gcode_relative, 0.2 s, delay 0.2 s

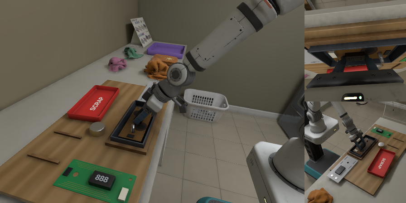R 612 -31 898, 56 0 -83, 0 100 0, 56. Camera 478 432 1258, 17 -84 -52, -97 -24 7

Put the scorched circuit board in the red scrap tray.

G91 G1 X0.8 Y0.8 Z6.6 A0.0 B0.0 C0.0 S50.3
